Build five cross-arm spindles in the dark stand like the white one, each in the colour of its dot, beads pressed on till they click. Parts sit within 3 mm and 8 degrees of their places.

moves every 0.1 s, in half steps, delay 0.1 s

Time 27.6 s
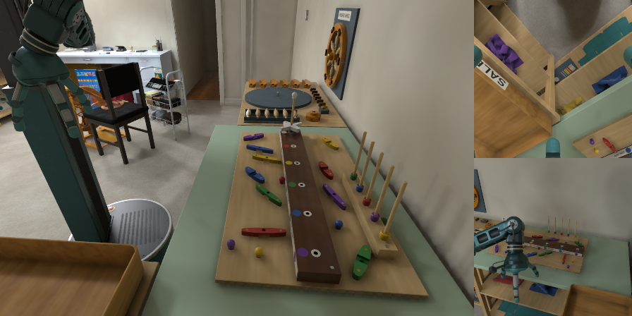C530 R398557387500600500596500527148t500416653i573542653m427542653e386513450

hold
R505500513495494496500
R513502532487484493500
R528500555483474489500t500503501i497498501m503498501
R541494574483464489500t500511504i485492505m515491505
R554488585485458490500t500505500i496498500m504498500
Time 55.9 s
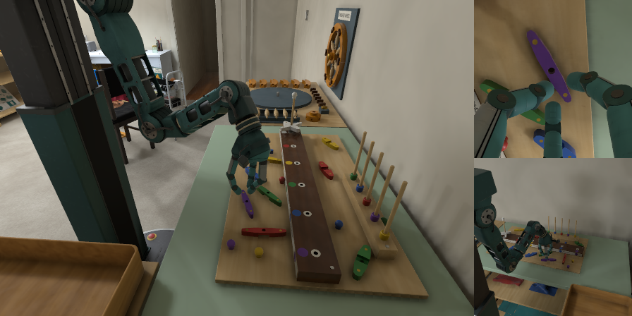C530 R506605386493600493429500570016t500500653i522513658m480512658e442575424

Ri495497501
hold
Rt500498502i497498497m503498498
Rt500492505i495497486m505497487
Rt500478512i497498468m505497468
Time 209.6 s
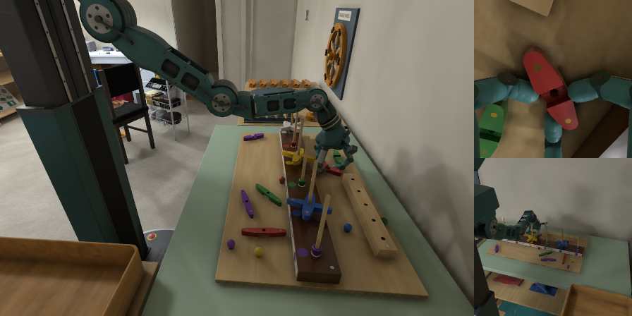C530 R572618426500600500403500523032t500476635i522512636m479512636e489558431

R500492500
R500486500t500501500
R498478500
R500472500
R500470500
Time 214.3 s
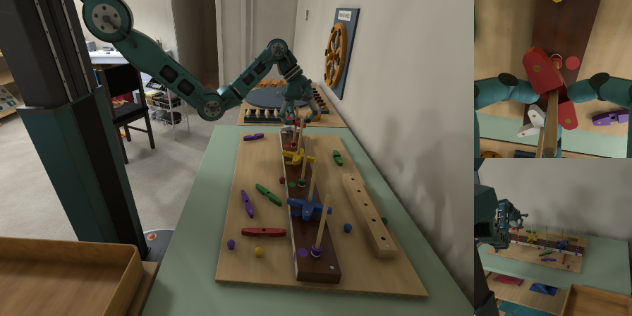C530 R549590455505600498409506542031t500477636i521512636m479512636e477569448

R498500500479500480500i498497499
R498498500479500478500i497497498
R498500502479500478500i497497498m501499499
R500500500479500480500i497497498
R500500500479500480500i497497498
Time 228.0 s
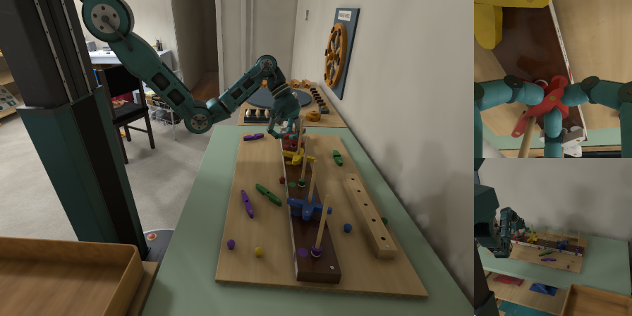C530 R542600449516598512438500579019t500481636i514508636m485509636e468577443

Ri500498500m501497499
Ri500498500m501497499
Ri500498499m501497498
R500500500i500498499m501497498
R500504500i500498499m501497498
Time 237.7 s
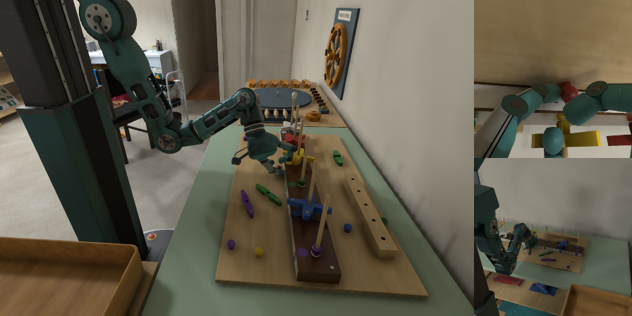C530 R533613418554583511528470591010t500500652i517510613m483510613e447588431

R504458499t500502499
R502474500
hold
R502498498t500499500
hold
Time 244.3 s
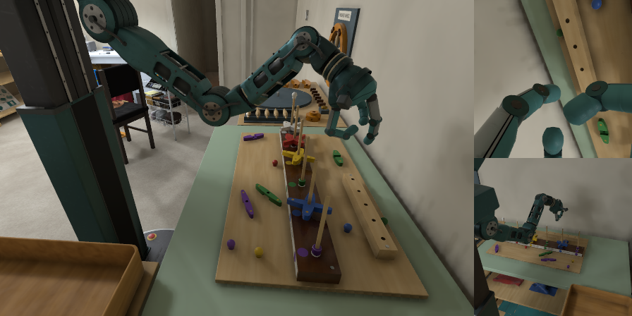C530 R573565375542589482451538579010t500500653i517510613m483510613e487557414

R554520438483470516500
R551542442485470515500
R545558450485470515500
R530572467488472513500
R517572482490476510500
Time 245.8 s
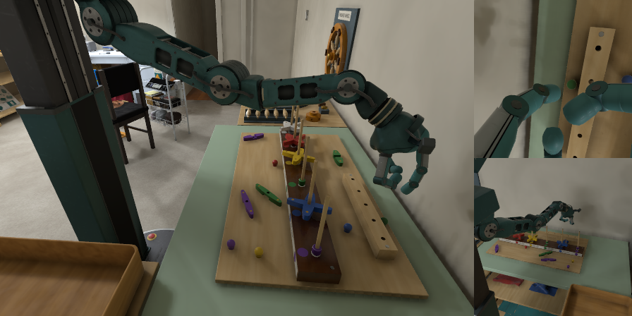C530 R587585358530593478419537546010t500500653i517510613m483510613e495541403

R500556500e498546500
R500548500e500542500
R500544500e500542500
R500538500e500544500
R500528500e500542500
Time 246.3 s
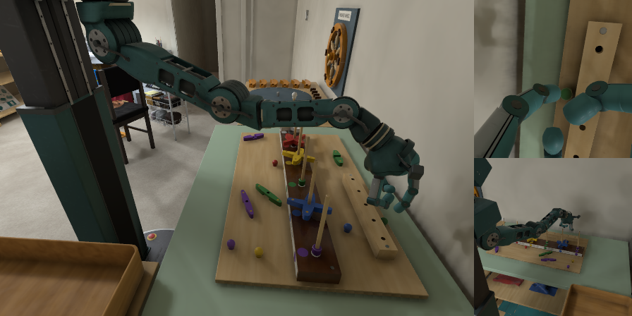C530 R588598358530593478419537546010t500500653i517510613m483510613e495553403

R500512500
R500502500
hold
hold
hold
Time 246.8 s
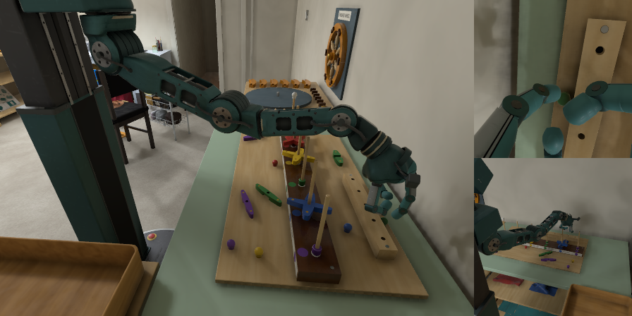C530 R588602358530593478419537546010t500500653i517510613m483510613e495558403

R500522500
R500540500500498500500
R500542500
R500530498
R500520498
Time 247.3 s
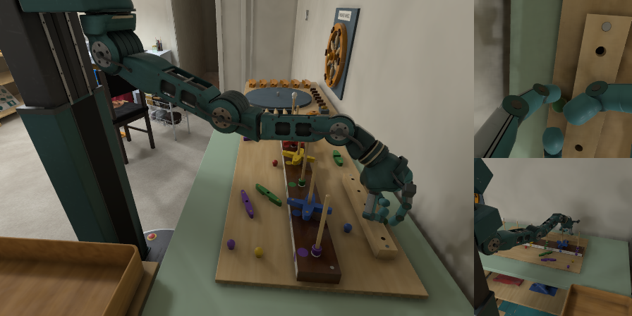C530 R588608358530593478419537545010t500500653i517510613m483510613e495558402

R500516500502500500500
R502506508504498499500
R501502514508496500500
R500500520509496502500
R501500522507496505500
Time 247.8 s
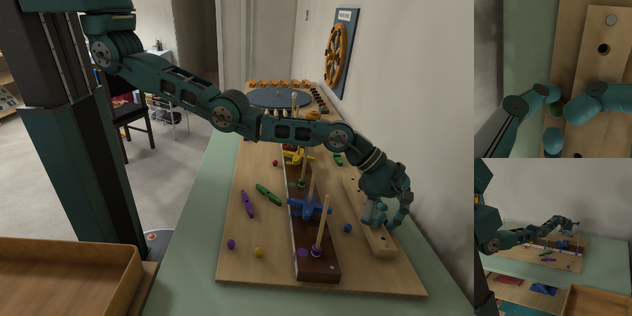C530 R588611359530593481418536545010t500500653i517510613m483510613e495557402

R502500528506496507500
R500500531506496509500
R500498531507494507500
R500500531509494504500
R500500531513496501500
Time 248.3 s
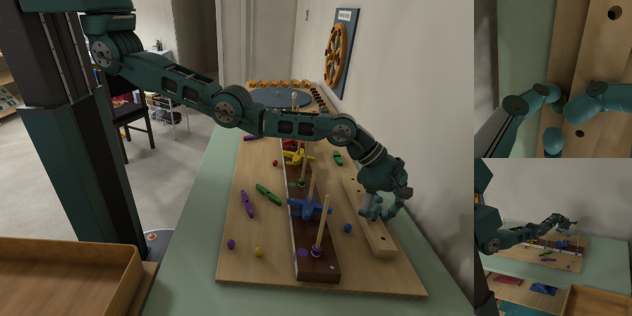C530 R588611366526596488415528544010t500500653i517510613m483510613e496555404

R502500530514498499500
R502500530511500502500
R502502530503500505500
R505500532495502507500
R503504534489504508500
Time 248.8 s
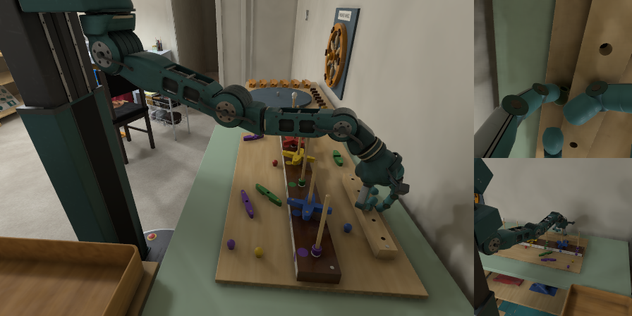C530 R588611374524597496414523545010t500499653i517510613m483510613e497555405

R501506536487506507500
R501508535489506506500t500502499
R500508531495502505500t500502498
R502506528498498502500t500503498
R502502528500496500500t500501499
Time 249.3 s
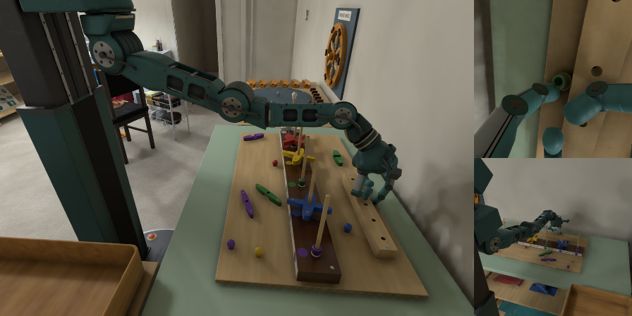C530 R589612382519597488414522546010t500500653i517510613m483510613e499555413

R502500530500494500500t500500501
R502500530500494500500t500499501
R503500532500496500500
R505498532500496502500
R503500532501494504500
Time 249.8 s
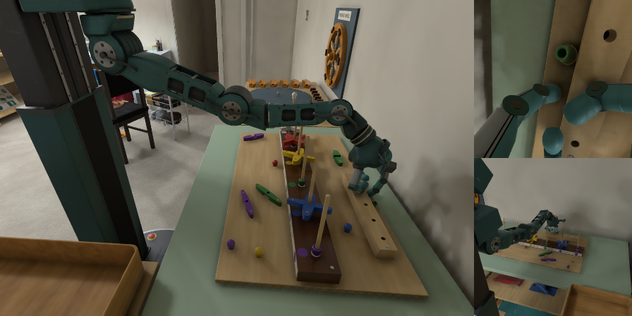C530 R590612390519597488412522542010t500500653i517510613m483510613e498559417

R504498530502494502500
R503500532502494500500
R502500530500496502500
R502500530501496506500
R504500530503494505500
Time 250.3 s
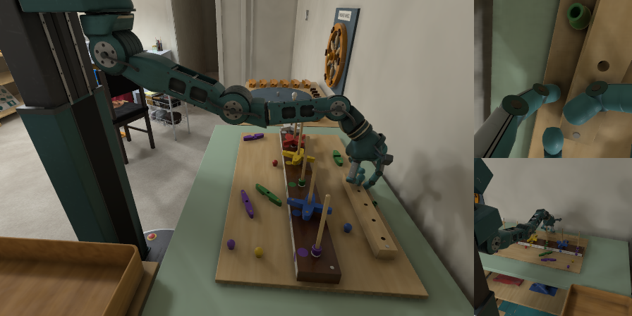C530 R590612398518598490410520538010t500500653i517510613m483510613e499559420

R505500532505494505500
R500500531503498505500
R500498529503500504500
R497500527503500504500
R497500527503500504500
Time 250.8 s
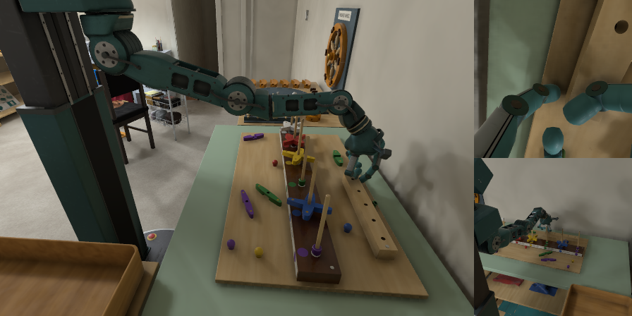C530 R591612406514599493408515536010t500500653i517510613m483510613e501554423

R497500523503500504500
R498500519
hold
R498496500
R499476496
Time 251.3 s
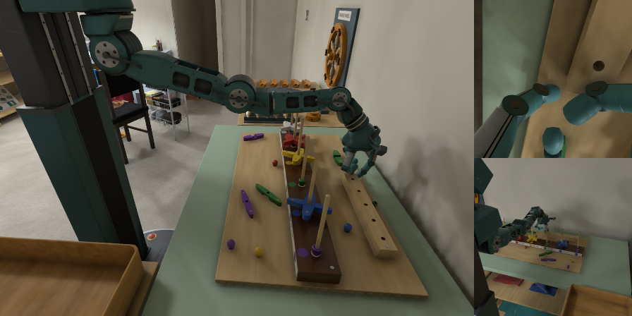C530 R590612411512599495408513536010t500500653i517510613m483510613e501554426

R500454498
R500440500
R498444500
R500464500
R500486500
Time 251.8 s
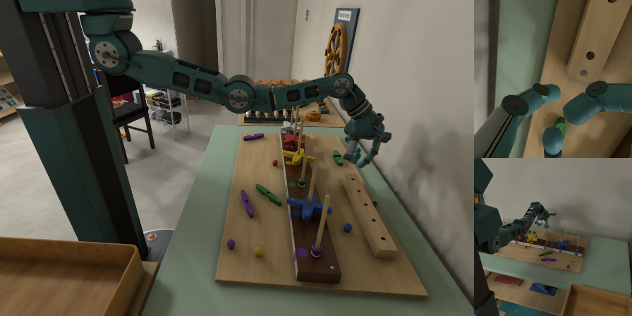C530 R590601411512599495408513536010t500500653i517510613m483510613e501554425

hold
hold
R499498476495506497500
R498496449491514494500
R495496427486520491500
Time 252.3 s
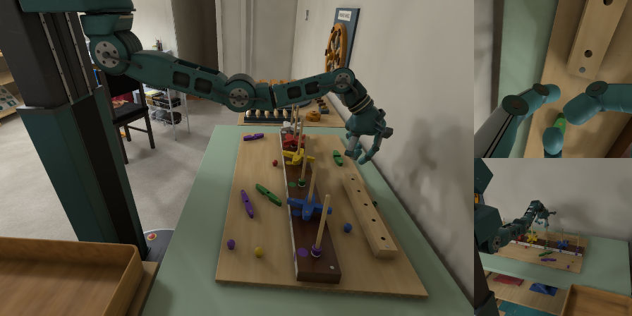C530 R590599410512599494408514537010t500500653i517510613m483510613e502553425

R493496418481520488500
R492494414478522484500
R493494416476522484500
R495494417477522486500
R496496421479520488500
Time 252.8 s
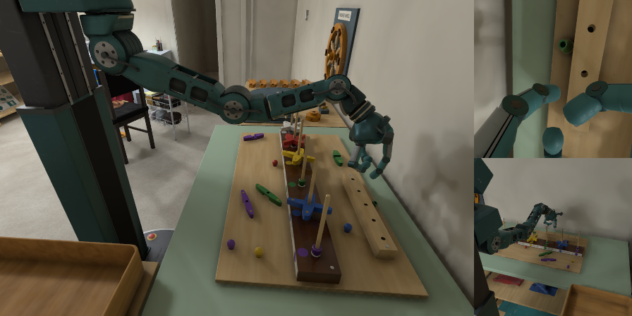C530 R589598388521595475419531550010t500500653i517510613m483510613e498560421

R496496433486516491500
R496498450491512494500
R499498474493506497500
R500498490
hold
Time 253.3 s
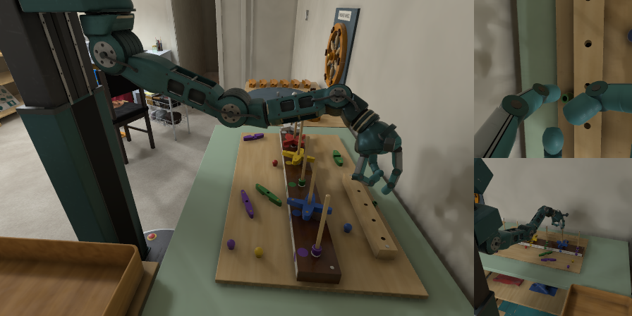C530 R588597373523589461428543555010t500500653i517510613m483510613e498561417

hold
R500502500
R500512500e500512500
R500526502e500528500
R500542502e500542500
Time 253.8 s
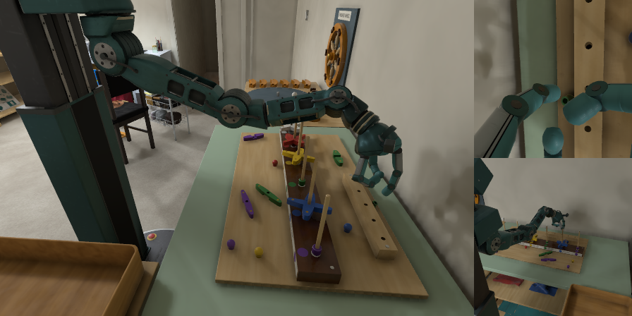C530 R588598373523589461428543555010t500500653i517510613m483510613e498561417

R500548500e500546500
R500546500e500546500
R500534500e500538500
R500516500e500522500
hold
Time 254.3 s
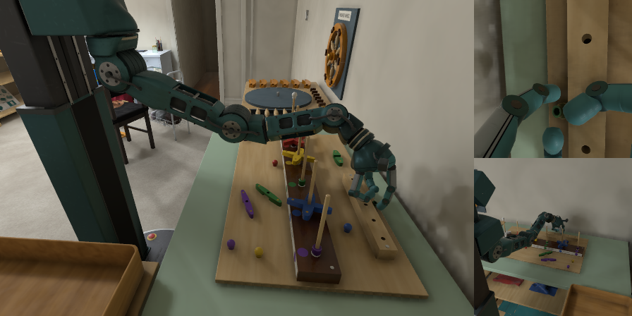C530 R588609373523589461428543555010t500500653i517510613m483510613e498572417

hold
hold
hold
R500510500503498505500
R498516502504496509500
R498516502504498509500
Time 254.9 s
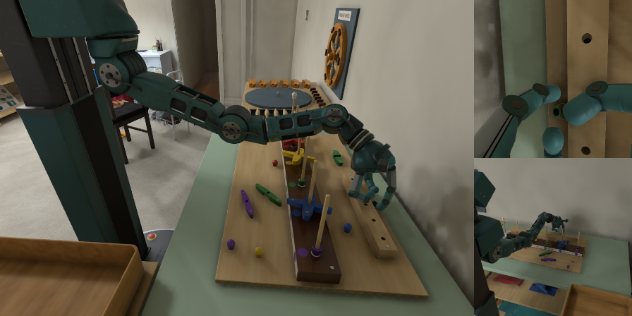C530 R588610373522590461427541555010t500500653i517510613m483510613e498572417

R498514502502498508500
R500508500501498506500
R500506502503498505500
R501502506505498503500
R502500512507498503500
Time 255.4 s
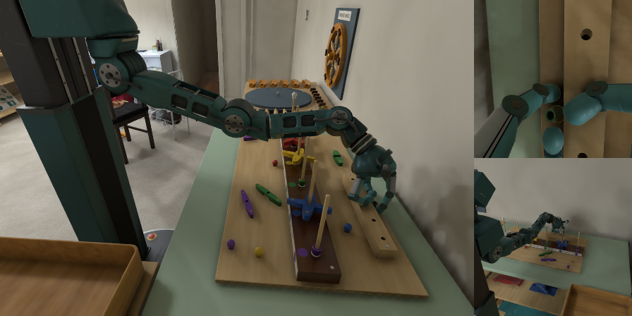C530 R588613373516592464424535554010t500500653i517510613m483510613e500567416

R502502518509498504500
R503498522509496504500
R503500524509496502500
R503500522509496502500
R503500522511496502500
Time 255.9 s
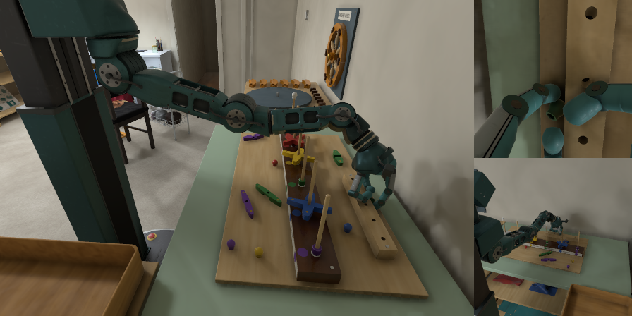C530 R588613378515595471421529554010t500500653i517510613m483510613e501564417

R503498522511496502500
R503498522509496502500
R501500522507496503500
R501500524507496503500
R503500524506494501500
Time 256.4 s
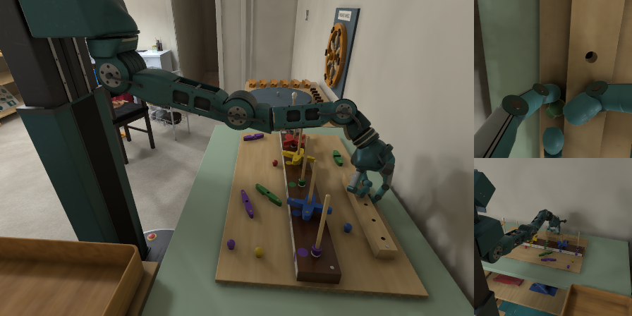C530 R589613384513597479419523554010t500500653i517510613m483510613e502563417

R503498522508494500500
R501502522509496502500
R503500522507496503500
R503498524506496501500
R503500522507492503500
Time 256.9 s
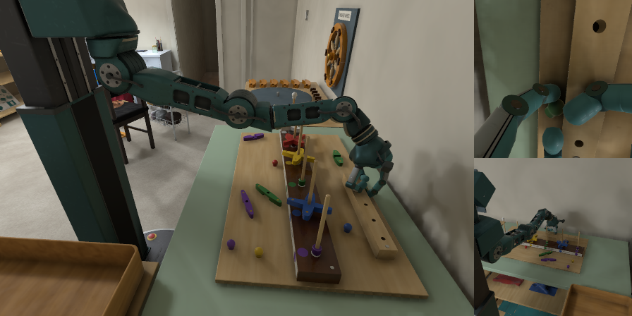C530 R589613390513598486416518551010t500500653i517510613m483510613e502562418

R503500522507490503500
R503500522504488501500
R503500522504486501500
R501500522502484502500
R503498522502486502500
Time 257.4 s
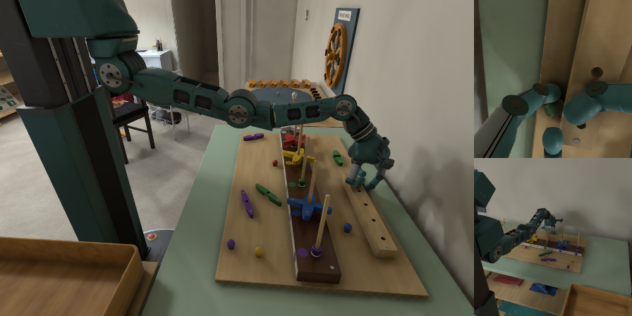C530 R590613396512599492411515544010t500500653i517510613m483510613e502562419

R503502524503486504500
R503498524503486504500
R501500522502486502500
R501500522502488500500
R503500522502490500500
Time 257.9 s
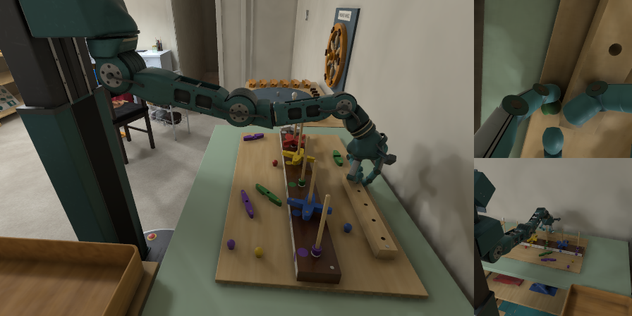C530 R590613402511599495406512532010t500500653i517510613m483510613e502562420

R503498522502494500500
R502498520502496502500
R500500518503498504500
R499498515503502504500
R499500513502506502500
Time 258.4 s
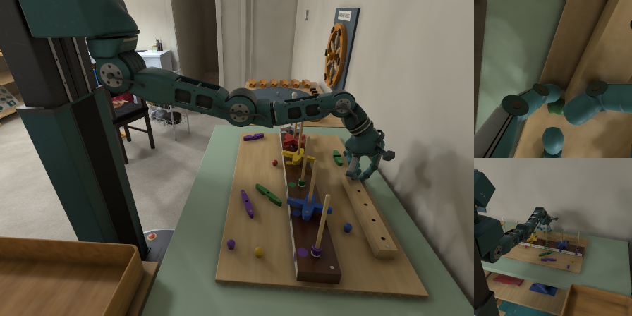C530 R591613408510599498404510527010t500500653i517510613m483510613e503562422

R499500506502506500500
R500496500
R499476496
R500452498
R500440500
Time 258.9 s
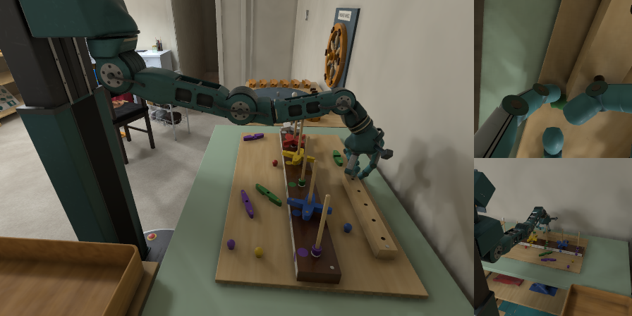C530 R590611409509600499405509531010t500500653i517510613m483510613e503561423

R500442500
R500464500
hold
hold
hold
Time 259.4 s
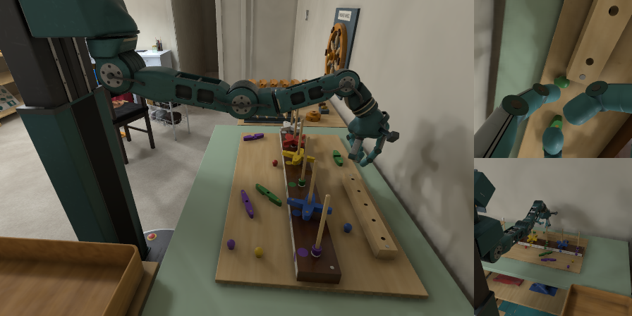C530 R591600409510600499405510531010t500500653i517510613m483510613e504557422

R500508500490506500500
R500516500477512499500
R500522502471514498500
R500520502471514496500
R500522500471514496500
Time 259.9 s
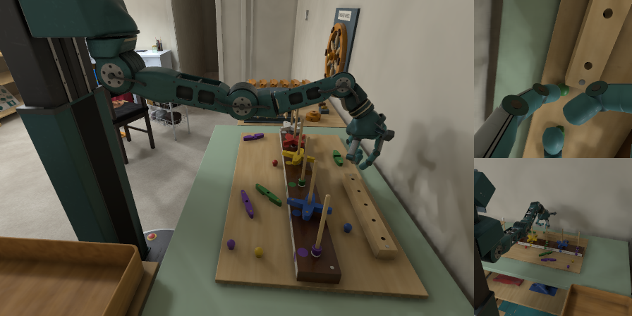C530 R591603409510598486408515535010t500500653i517510613m483510613e504559427

R500522500473512497500
R500526500484508499500
R500528502494502499500
R500526500
R500524500
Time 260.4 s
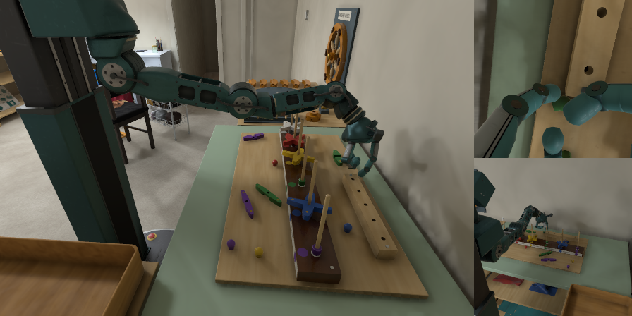C530 R591609408510594467411523540010t500500653i517510613m483510613e503561433

R500516500
R500510502
R497504505
R492502510
R487500515
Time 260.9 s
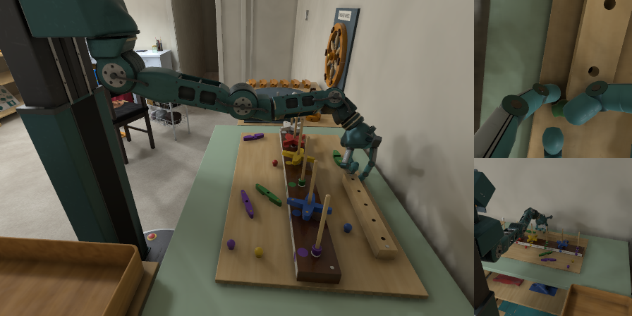C530 R591613408510594467411523539010t500500653i517510613m483510613e503562433

R485498517
R485500515
R487500515
R487500515
R487500515
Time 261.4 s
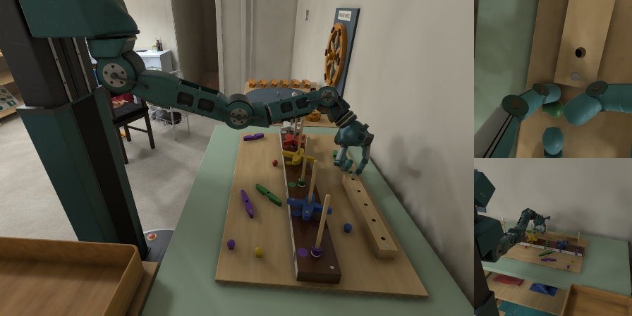C530 R587613412510594468411523539010t500500653i517510613m483510613e500571435

R488500513
R492500510
hold
R502496498
R503476495
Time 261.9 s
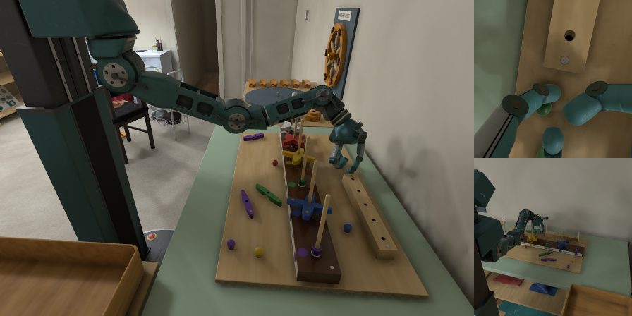C530 R585613415510594468411523539010t500500653i517510613m483510613e498574437

R502454498
R500440500
R500442500
R500464500
R500486500
